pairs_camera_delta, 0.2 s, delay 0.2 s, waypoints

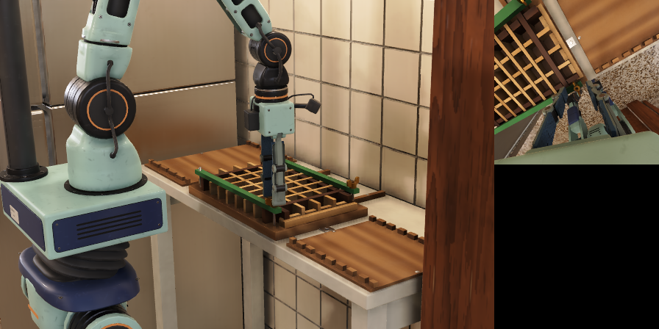R 52 50 1548, 4 95 30, 29 27 -92, 47. Base. Camera 590, -3 -96 -29

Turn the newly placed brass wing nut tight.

position x=+0 y=+0 z=+0 rotation rx=-1.8 ry=-49.3 rz=-15.1 | base forward=+0 left=+0 turn_left=+0.0
